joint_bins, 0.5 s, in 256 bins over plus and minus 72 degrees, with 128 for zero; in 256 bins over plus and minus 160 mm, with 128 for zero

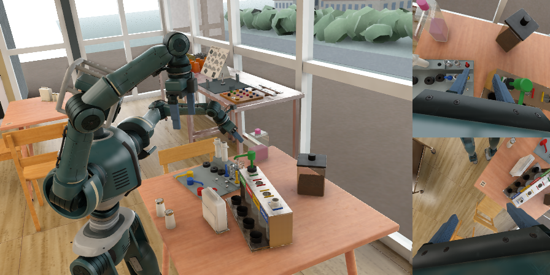R joints 155 7 -125 52 -27 115 -142, 406 -94 1466, 0 0 -100, 0 100 0, 110. L joints 85 103 -80 112 67 -71 -129, 393 579 1116, 45 35 -82, 61 -79 0, 53. Torso joints 480. Base. Camera 788 -996 1804, -31 87 -38, 95 30 -8

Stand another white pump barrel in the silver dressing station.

128 128 128 129 128 128 128 255 129 147 116 114 130 151 110 122 129 128 128 128
